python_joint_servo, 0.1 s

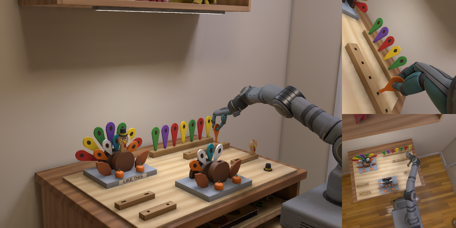R joints -2 63 -43 50 80 46 -69, 717 -121 997, 21 -5 -98, 94 28 18, 0, tips 15 39 102, 18 53 108, 5 49 106. Torso joints 580. Base. Camera -438 1145 1464, 74 -63 -23, -65 -76 2
arm.servo_j([-0.035, 1.098, -0.757, 0.870, 1.398, 0.809, -1.210])
arm.gripper.move(0.000)
arm.move_thumb(0.015, 0.039, 0.102)
arm.move_index(0.018, 0.053, 0.108)
arm.move_middle(0.005, 0.049, 0.106)
torso.move(0.580)
base.move(0.000, 0.000, 0.000)

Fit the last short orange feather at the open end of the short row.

arm.servo_j([-0.114, 0.883, -0.737, 1.175, 1.458, 0.860, -1.306])
arm.move_thumb(0.016, 0.057, 0.093)
arm.move_index(0.018, 0.045, 0.106)
arm.move_middle(0.005, 0.039, 0.102)
